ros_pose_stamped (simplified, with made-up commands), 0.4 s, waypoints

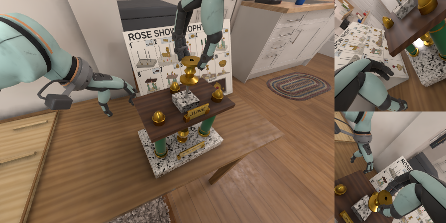R 523 -42 282, 2 1 -100, 80 60 2, 28, tips 12 18 105, 19 59 106, 5 59 105. L 560 128 130, 1 -1 -100, -69 73 -1, 55, tips 13 -5 105, 20 -73 105, 5 -73 105. Base. Head 0 21. Camera 316 0 374, 68 0 -73, 0 -100 0
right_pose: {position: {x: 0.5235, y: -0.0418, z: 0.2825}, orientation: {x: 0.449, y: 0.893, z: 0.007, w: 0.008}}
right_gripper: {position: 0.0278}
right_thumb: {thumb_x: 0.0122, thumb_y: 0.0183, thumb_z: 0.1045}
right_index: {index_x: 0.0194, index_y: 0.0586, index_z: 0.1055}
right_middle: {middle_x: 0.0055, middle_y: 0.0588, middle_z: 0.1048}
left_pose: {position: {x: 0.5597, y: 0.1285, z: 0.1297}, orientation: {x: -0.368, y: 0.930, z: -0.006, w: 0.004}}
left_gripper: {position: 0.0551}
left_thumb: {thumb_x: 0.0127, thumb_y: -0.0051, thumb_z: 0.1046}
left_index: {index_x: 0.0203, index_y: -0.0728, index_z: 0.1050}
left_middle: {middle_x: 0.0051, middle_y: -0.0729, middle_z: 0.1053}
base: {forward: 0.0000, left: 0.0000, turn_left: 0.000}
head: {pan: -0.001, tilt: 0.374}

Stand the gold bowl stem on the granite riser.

right_pose: {position: {x: 0.5224, y: -0.0414, z: 0.2479}, orientation: {x: 0.449, y: 0.893, z: 0.003, w: 0.018}}
right_gripper: {position: 0.0127}
right_thumb: {thumb_x: 0.0135, thumb_y: 0.0323, thumb_z: 0.1015}
right_index: {index_x: 0.0184, index_y: 0.0510, index_z: 0.1041}
right_middle: {middle_x: 0.0052, middle_y: 0.0528, middle_z: 0.1030}
left_pose: {position: {x: 0.5598, y: 0.1284, z: 0.1296}, orientation: {x: -0.368, y: 0.930, z: -0.006, w: 0.004}}
left_gripper: {position: 0.0555}
left_thumb: {thumb_x: 0.0127, thumb_y: -0.0050, thumb_z: 0.1046}
left_middle: {middle_x: 0.0051, middle_y: -0.0730, middle_z: 0.1053}
base: {forward: 0.0000, left: -0.0002, turn_left: 0.000}
